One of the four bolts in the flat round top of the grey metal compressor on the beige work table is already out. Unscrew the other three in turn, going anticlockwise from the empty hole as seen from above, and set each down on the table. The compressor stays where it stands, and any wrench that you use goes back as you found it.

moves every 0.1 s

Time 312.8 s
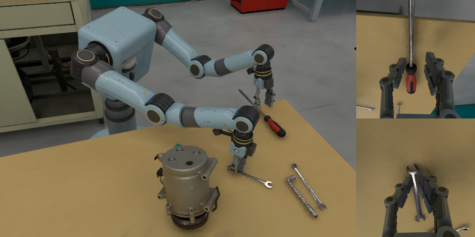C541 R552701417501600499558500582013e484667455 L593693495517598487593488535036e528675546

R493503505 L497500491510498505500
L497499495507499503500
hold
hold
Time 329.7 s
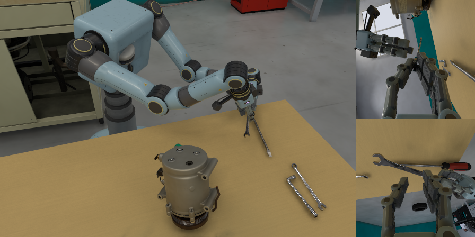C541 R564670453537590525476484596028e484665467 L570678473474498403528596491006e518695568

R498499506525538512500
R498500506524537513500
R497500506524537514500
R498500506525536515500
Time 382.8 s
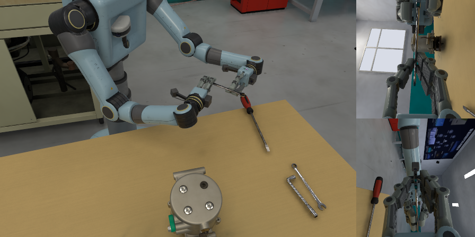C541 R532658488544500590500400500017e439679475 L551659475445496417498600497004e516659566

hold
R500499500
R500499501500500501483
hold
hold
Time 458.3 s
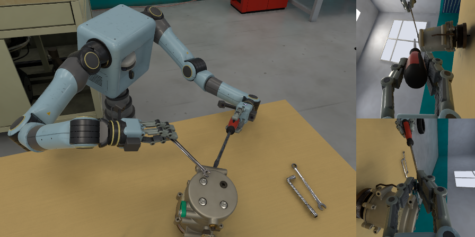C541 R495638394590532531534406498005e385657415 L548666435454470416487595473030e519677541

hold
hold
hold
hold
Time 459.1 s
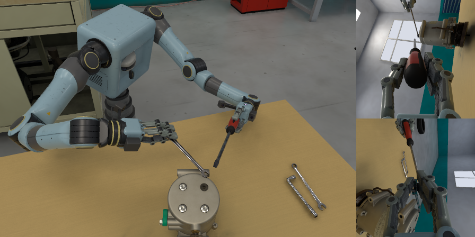C541 R495637394590532531534406498005e385657415 L548665435454470416487595473030e519677541

hold
hold
hold
hold
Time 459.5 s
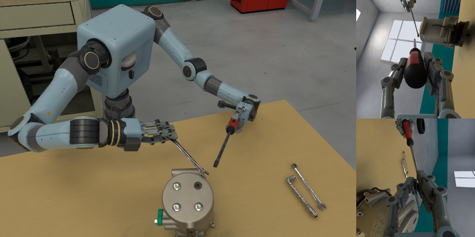C541 R495638394590532531534406498005e385657415 L548665435454470416487595473030e519677541

hold
hold
hold
hold
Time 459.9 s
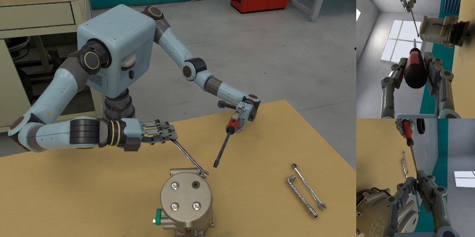C541 R495638394590532531534406498005e385657415 L548665435454470416487595473030e519677541

R499498500500500499500 L500498502
R496493497500499497500 L504493509502501502500
R492487493501498496500 L508487517504501503500
R485486488502497493500 L510484524506501504500
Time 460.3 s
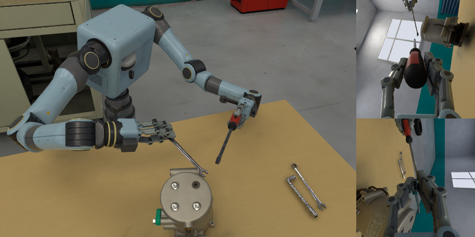C541 R493635393590529533531405498005e384657415 L549663438454472416485596477030e519680543

R479490483504496491500 L508484526506500504500
R471497477504495490500 L506485527506500504500
R466502474505494490500 L504485527506499504500
R463508472505494490500 L503486529506498505500
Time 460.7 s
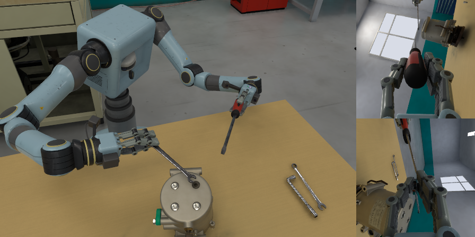C541 R481634383590513541517402493005e378649416 L553657450456479412479597487030e518689547

R462511472505494490500 L501487530507497505500
R464514474505495490500 L499487531507496505500
R469515478505495491500 L499488530506496505500
R477513485504496494500 L498492521503498504500
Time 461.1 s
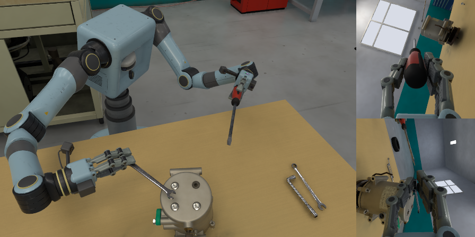C541 R467639373588498547504401487005e382656416 L553653462463486408473596496030e515697553

R486510491503497497500
R494506496501498499500
hold
hold
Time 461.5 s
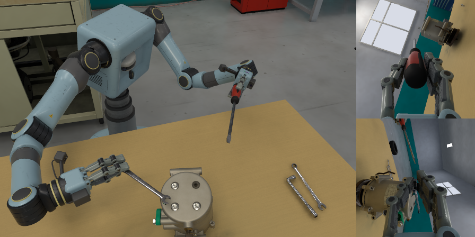C541 R465641371587496549503401486005e386660415 L553653463463485408472596496030e515698554

hold
hold
R499500501
R499500501 L500500500
Re501497501 Le498495502
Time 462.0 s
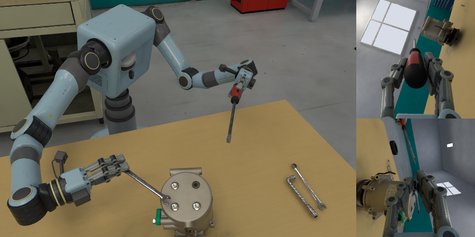C541 R465641371587496549503401486005e386660415 L553653463463485408472596496030e515698554

Re502496501 Le497492503
Re502494502 Le496488504
R500502501e502494502 Le495488505
Re503492503 L500500501e495485505
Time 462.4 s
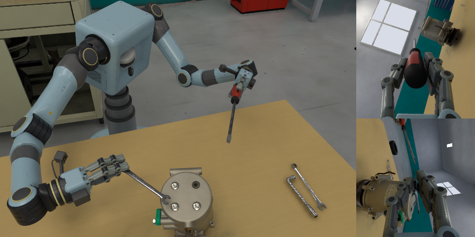C541 R465641371587495549503401486005e386658416 L553653463463485408472596496030e513694555

Re504490503 Le494483506
R499500501e504489503 Le494482506
Re504488503 Le495480505
Re505488503 L499500500501500500500e495480505
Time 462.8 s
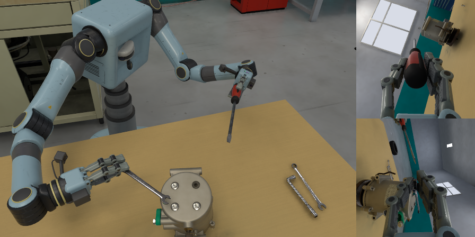C541 R465641371587495549503401486005e388654417 L553653463463485408472596495030e511687558

Re506488503 Le495479505
Re506487503 Le496479505
R500499501e507487503 Le496479505
Re507486503 Le497479505
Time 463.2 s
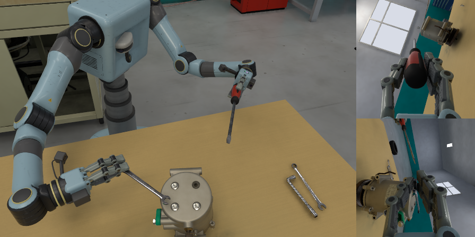C541 R465642371587495549503401486005e390649419 L553653463463486408472596496030e510678559

Re507486503 Le497479504
R499499501e507487503 Le498481504
Re506488502 L499499501e498483503
R499498501e505490501 L499498501e499487502
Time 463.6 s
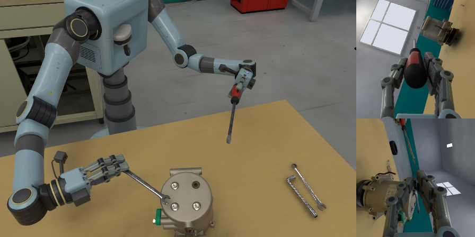C541 R465641371587495549503401486005e393644420 L553653463463486408472596496030e509670561

Re504493501 Le499490501
R500498501 L500498500
hold
hold
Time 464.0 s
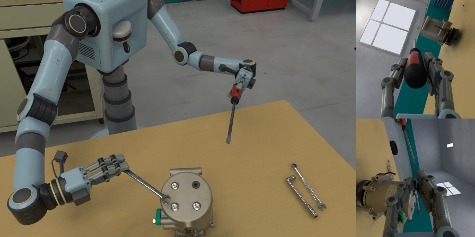C541 R465641371587496549503401486005e394642420 L553653463463486408472596497030e509668561

L499498501499500500500
hold
hold
L500498500
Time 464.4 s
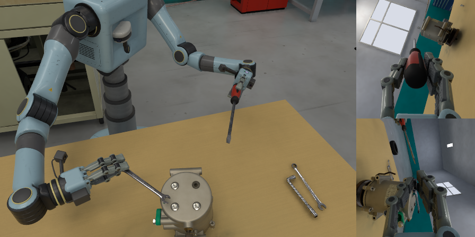C541 R465641371587496549503401486005e394642420 L553653463463486408472596496030e509668561

R501500501502501499500
R503501504505504497500
R505504506508507495500
R505505508509507495500
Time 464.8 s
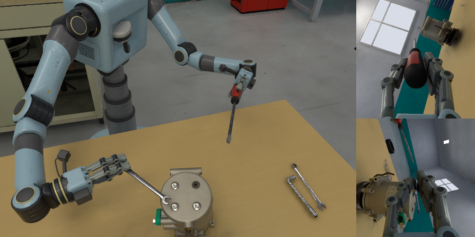C541 R466642372589490545499402480005e388644422 L553653463463486408472596496030e509668561

R504506507508506497500
R503505505505504499500
R503504502
R504501500501500499500
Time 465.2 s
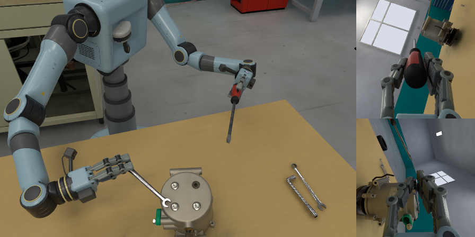C541 R468644374591484538495404472005e382646424 L553652463463486408473596496030e509668561

R506500498
R506499498500500500500
R506499497
R506500497
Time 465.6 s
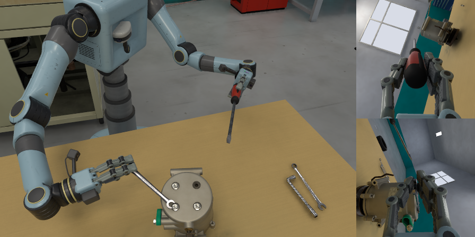C541 R470644373591484539495404472005e386648424 L553653463463486408472596496030e509668561

R504500498
hold
R500498500
hold
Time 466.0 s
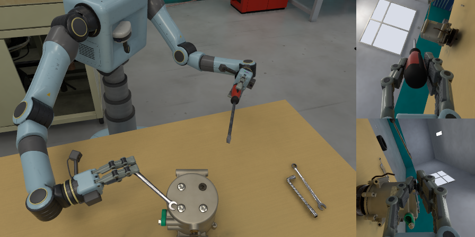C541 R471645372591484538495404472005e388648424 L553652463463486408473596496030e509668561

hold
hold
R499494500501503503500
R501489500501505506500
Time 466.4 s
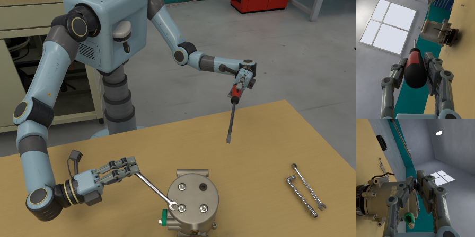C541 R472644372592485537496404471005e387648424 L553653463463486408472596496030e509668561

R503488502501505507500
R506492503500503505500
R508497500
R508499497
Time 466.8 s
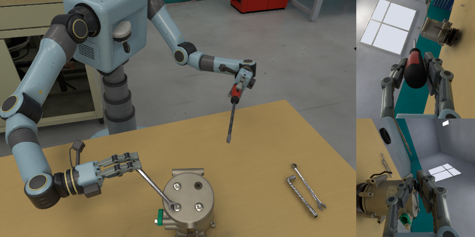C541 R474641372594492533502404471005e381644423 L553653463463486408473596496030e509668561

R508500496500500500500
R507500497
R505499498501500501500
R503500499
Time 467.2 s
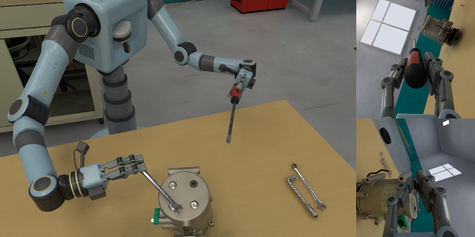C541 R476641371594492533502404471005e385646423 L553653463463486408473596496030e509668561

hold
hold
hold
hold
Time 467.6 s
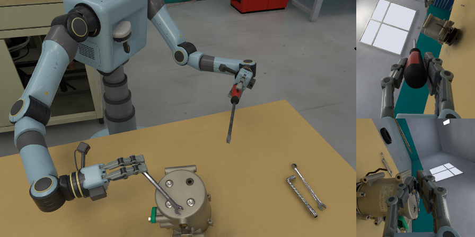C541 R477642371594492533503405470005e386646423 L553653463463486408473596496030e509668561

hold
hold
hold
hold
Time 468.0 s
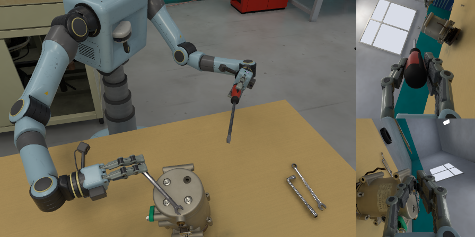C541 R477642371594492533503405470005e386646423 L553653463463486408473596496030e509668561

hold
R500499500
R501499499
R501500499500499499500
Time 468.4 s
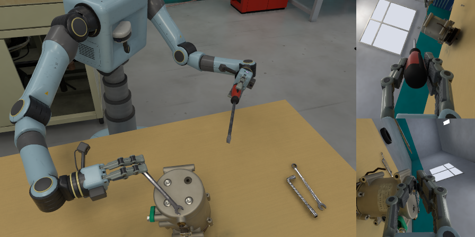C541 R477642370594492533503405470005e387646423 L553652463463486408473596496030e509668561

R502500498
R502501498
R503499498501499500500
R502500497
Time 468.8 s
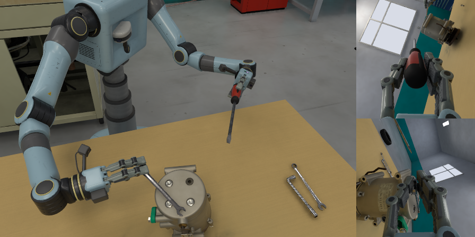C541 R478642369594492534503405469005e390647423 L553653463463486408473596496030e509668561

R503500497500499499500
R503501498
R502500498
R502499498
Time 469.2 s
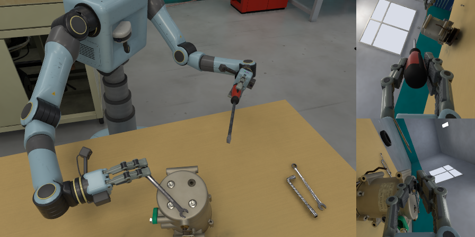C541 R479642368593491535502405469005e394647422 L553653463463486408472596496030e509668561

R502499498500499499500
R502500499
R502500499
R500498499
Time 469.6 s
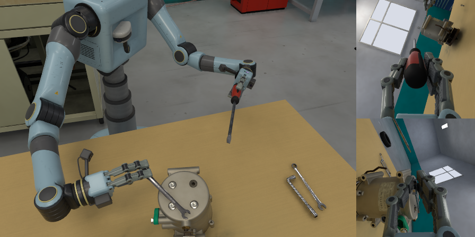C541 R480643367593490535502405469005e398647422 L553653463463486408472596496030e509668561

R499496499
R497495500500500498500
R495495500499499496500
R491497503499499495500
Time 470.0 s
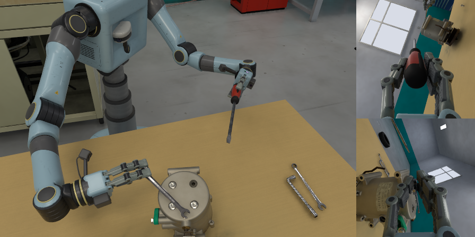C541 R479641367593489536501405469005e398647421 L553653463463486408473596496030e509668561

R487499506499499495500
R483502510499498494500
R481503511498498493500
R483505511498498494500
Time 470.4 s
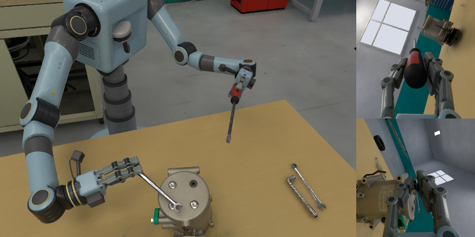C541 R474642369591483538494405471005e392648423 L553652463463486408473596496030e509668561

R486505510499498495500
R491502506
hold
hold
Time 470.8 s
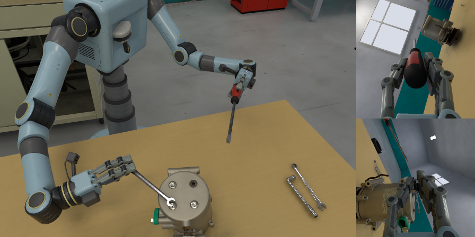C541 R469643372589478540489405472005e389649424 L553653463463486408473596496030e509668561

R500500501
hold
R500500501
R501501500501501500500
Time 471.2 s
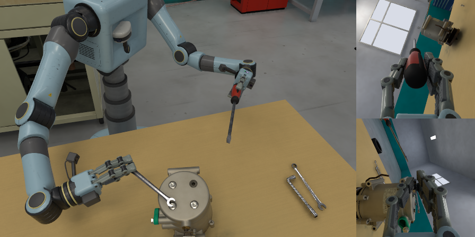C541 R469644372589478540489405472005e389649424 L553653463463486408473596496030e509668561

R501502500502501501500
R500503501
R500502502
R500502502
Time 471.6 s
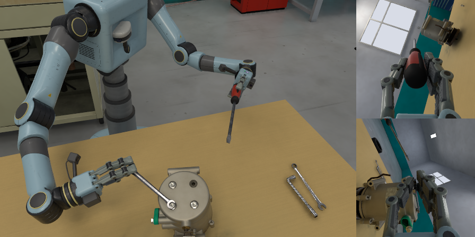C541 R470645373590478538490405470005e388649424 L553652463463486408473596496030e509668561

hold
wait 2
R500500501
R499501501
R499503502501500501500
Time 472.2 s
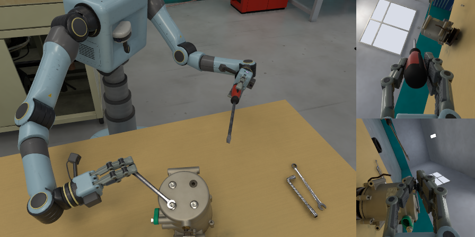C541 R470646373590478538490405470005e388650424 L553652463463486408473596496030e509668561

R500503502
R500502501
hold
hold
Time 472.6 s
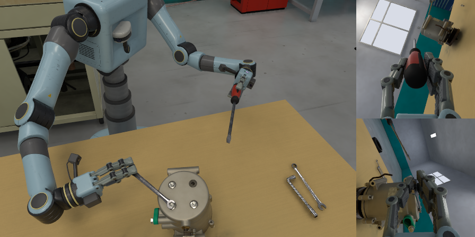C541 R470647373590478538490405470005e388650425 L553652463463486408473596496030e509668561

hold
R499496500
R499493499
R498492500499499502500
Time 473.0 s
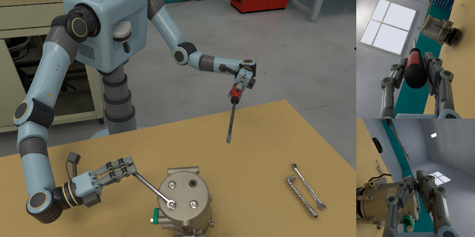C541 R470646373590479538491405469005e388649424 L553653463463486408473596496030e509668561

R497494501497500502500
R493497503496500503500
R491500505496500503500
R493502507497500503500
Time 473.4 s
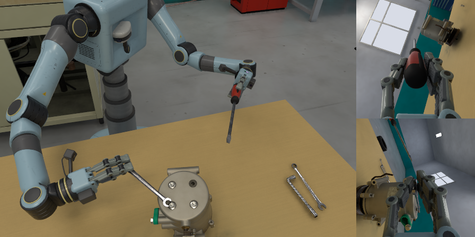C541 R467645374591485539495404474005e383647424 L553652463463486408473596496030e509668561

R496503506498500502500
R498503503
R499503501
R500502501499500500500
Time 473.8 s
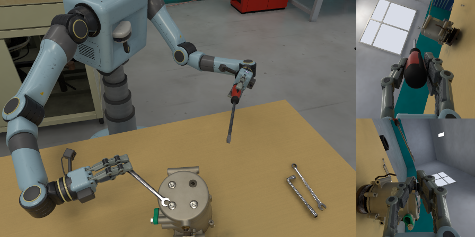C541 R467646375591486539496403475005e381646424 L553653463463486408473596496030e509668561

hold
R500499501
hold
hold
R501499500
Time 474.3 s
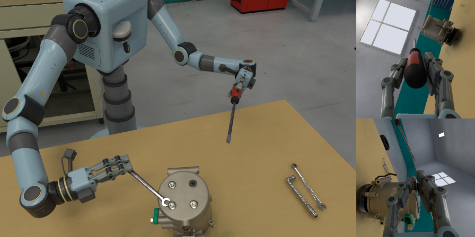C541 R467646375591487539497403476005e381646424 L553653463463486408473596496030e509668561

R502498499
R505498497
R507499496
R507500497
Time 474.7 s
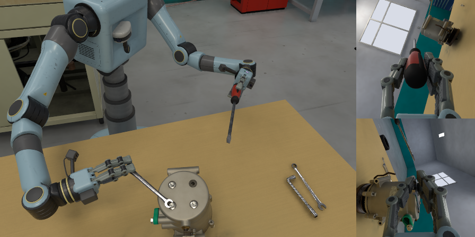C541 R469646374591487540497403476005e384647424 L553653463463486408473596496030e509668561

R505500498
hold
hold
hold
R502499500501501501500
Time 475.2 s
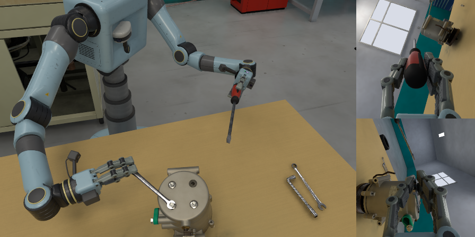C541 R470646373591487539496403476005e386648424 L553653463463486408473596496030e509668561

R504498500502501503500
R506496499502502504500
R508495499502502504500
R510494499502503504500
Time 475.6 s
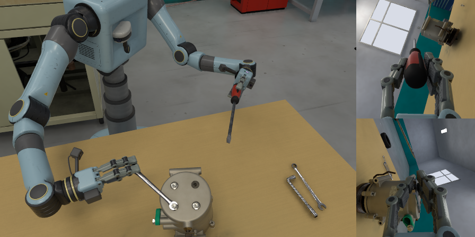C541 R472645373592490537500404473005e385647424 L553652463463486408473596496030e509668561

R511493499502503505500
R513492499502503506500
R515491499502503507500
R517491500501502508500
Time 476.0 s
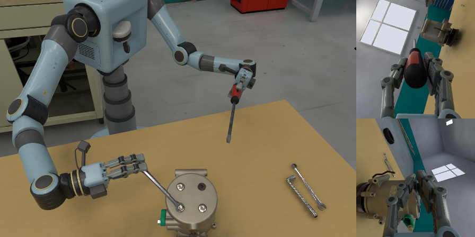C541 R477643372594495534505404471005e385645423 L553652463463486408473596496030e509668561

R517491500500501508500
R518492501500500508500
R518493501500500507500
R517493502499499507500
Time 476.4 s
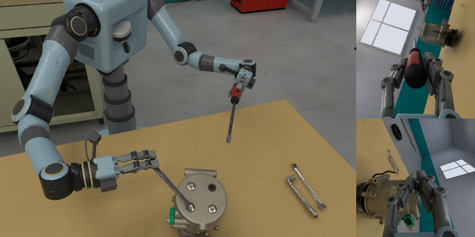C541 R485639373594507533517406471005e390645422 L553652463463486408473596496030e509668561

R517494504498499508500
R517494506497499508500
R517495508496499508500
R516496510495499507500
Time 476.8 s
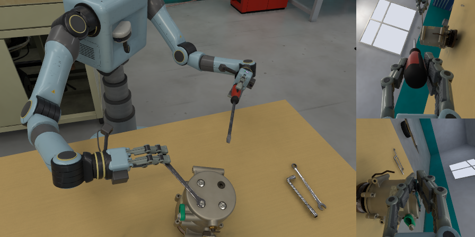C541 R492637375593518533527407475005e396645421 L553652463463486408473596496030e509668561

R515498512495499506500
R514499514494499505500
R512500514494499505500
R511501514494499504500 L500499500
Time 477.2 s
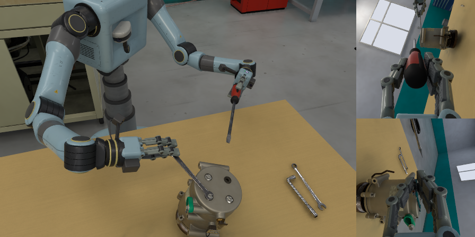C541 R497636380590528532535408483005e399645421 L553652463463486408473596496030e509668561

R509501515494500504500
R508502516494500503500
R506503517494501502500
R504503515494501501500
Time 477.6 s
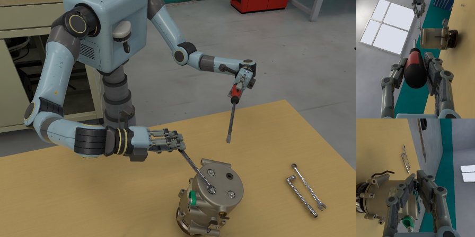C541 R500637385589534529539408490005e397647422 L553652463463486408473596496030e509668561

R503503514495501501500
R502502512496501501500
R502502512496502501500
R501502509497502501500 L500499501
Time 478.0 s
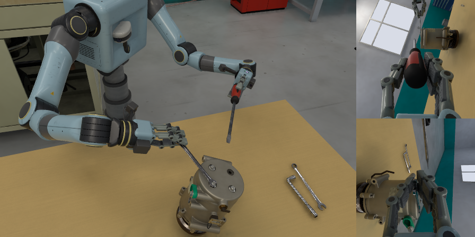C541 R502639391589538524540408496005e392647422 L553652463463486408473596496030e509668561

R501501507498501500500
R500500504499500500500
hold
hold
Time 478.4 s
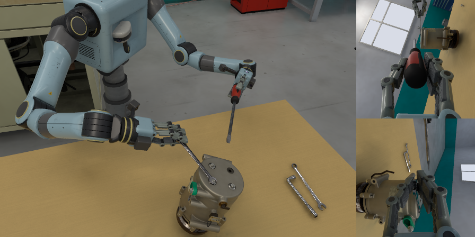C541 R502639392589539523540408498005e391647422 L553652463463486408473596496030e509668561

R501500503500502500500 L499498499
R502501504499503500500 L499498498
R504502506498505500500 L499496497
R505502507498506500500 L499496496
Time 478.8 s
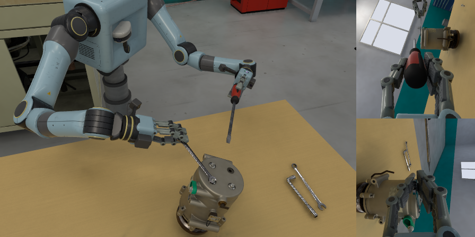C541 R503639393590539520540408498005e389647423 L552652462463485408473596496030e509667561

R507503510497508500500 L499495494
R508503511497509500500 L498496494
R510504513496510500500 L499495493
R511505513496511500500 L499495492
